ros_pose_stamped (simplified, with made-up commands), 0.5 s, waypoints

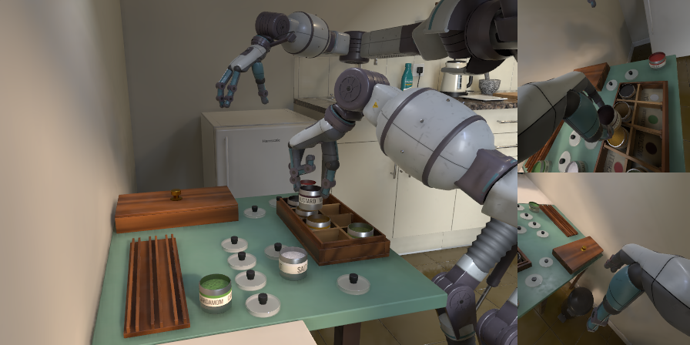R 659 -417 1053, 1 0 -100, 94 34 1, 119, tips 21 -14 152, 30 130 154, 6 130 155. L 606 5 902, 2 0 -100, -63 77 -1, 30, tips 21 -23 153, 22 -91 155, 9 -56 78. Base. Camera 940 857 1196, -23 -93 -28, -97 25 -1
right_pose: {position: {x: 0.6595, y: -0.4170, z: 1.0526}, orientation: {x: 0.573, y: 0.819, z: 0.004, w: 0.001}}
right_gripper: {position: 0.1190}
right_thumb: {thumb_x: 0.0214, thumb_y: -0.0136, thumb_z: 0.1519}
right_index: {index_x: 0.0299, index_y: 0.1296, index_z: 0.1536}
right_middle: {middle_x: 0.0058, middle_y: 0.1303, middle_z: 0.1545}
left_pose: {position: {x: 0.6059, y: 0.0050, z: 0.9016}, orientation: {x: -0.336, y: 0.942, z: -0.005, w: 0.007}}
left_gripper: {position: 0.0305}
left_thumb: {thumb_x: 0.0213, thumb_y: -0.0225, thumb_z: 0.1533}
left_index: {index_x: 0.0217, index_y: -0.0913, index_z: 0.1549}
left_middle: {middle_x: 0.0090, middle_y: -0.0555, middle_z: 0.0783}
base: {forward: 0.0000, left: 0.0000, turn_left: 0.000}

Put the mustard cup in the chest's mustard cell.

right_pose: {position: {x: 0.6591, y: -0.4171, z: 1.0524}, orientation: {x: 0.573, y: 0.819, z: 0.003, w: 0.001}}
right_thumb: {thumb_x: 0.0212, thumb_y: -0.0135, thumb_z: 0.1519}
right_index: {index_x: 0.0300, index_y: 0.1295, index_z: 0.1536}
right_middle: {middle_x: 0.0057, middle_y: 0.1302, middle_z: 0.1545}
left_pose: {position: {x: 0.5301, y: 0.0314, z: 0.8894}, orientation: {x: -0.306, y: 0.952, z: -0.001, w: 0.004}}
left_gripper: {position: 0.0156}
left_thumb: {thumb_x: 0.0222, thumb_y: -0.0319, thumb_z: 0.1521}
left_index: {index_x: 0.0228, index_y: -0.0814, index_z: 0.1535}
left_middle: {middle_x: 0.0090, middle_y: -0.0556, middle_z: 0.0782}
base: {forward: 0.0008, left: 0.0000, turn_left: -0.001}
